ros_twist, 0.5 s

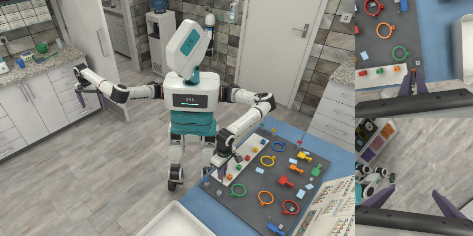R 170 -603 234, 0 0 -100, 0 -100 0, 128. L 537 195 142, 1 2 -100, 81 -59 0, 13. Base. Camera 1230 127 1079, -75 -14 -64, -15 99 -5

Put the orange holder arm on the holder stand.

right_twist: {linear: {x: 0.000, y: 0.000, z: 0.000}, angular: {x: 0.00, y: 0.00, z: 0.00}}
right_gripper: {position: 0.128}
left_twist: {linear: {x: -0.142, y: 0.077, z: -0.044}, angular: {x: -0.03, y: 0.02, z: 0.00}}
left_gripper: {position: 0.000}
cmd_vel: {linear: {x: 0.000, y: 0.000}, angular: {z: 0.000}}
